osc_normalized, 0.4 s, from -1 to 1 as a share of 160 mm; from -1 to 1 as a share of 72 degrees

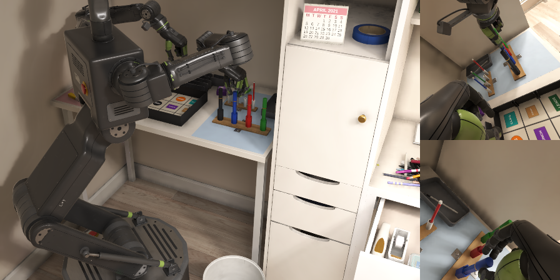R 492 -33 142, 0 1 -100, 72 -69 0, 19, tips 15 30 124, 23 64 125, 6 64 125, -10 41 60, -22 40 55. L 376 223 193, 0 -1 -100, -71 70 0, 7, tips 15 -31 125, 15 -63 125, 6 -43 75, -10 -40 66, -22 -39 60. Base. Camera -402 -1419 1006, 41 73 -55, 87 -49 0

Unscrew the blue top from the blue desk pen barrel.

[-0.007, -0.004, -0.003, 0.000, -0.002, -0.714, 0.55, 0.002, -0.007, 0.000, 0.000, 0.006, 0.000, 0.000, 0.006, 0.000, 0.001, 0.000, 0.008, 0.001, -0.004, 0.020, 0.000, 0.000, 0.000, 0.000, 0.000, 0.000, 0.84, 0.000, 0.000, 0.000, 0.000, 0.000, 0.000, 0.000, 0.000, 0.000, 0.000, 0.000, 0.000, 0.000, 0.000, 0.000, 0.000, 0.000, 0.000]
